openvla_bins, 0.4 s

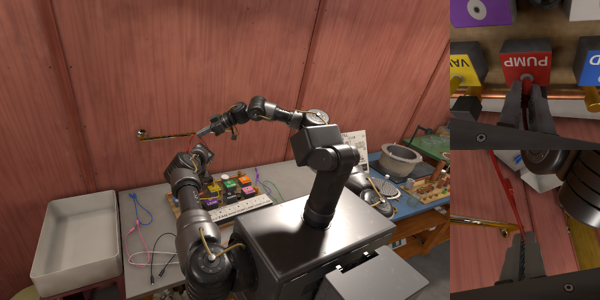R -114 -73 1136, -88 41 24, 1 52 -86, 3. L -145 192 1299, -13 63 76, -98 3 -19, 11. Camera 922, 7 -86 -51

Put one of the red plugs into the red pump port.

128 128 128 128 128 128 0 128 132 131 128 128 128 1
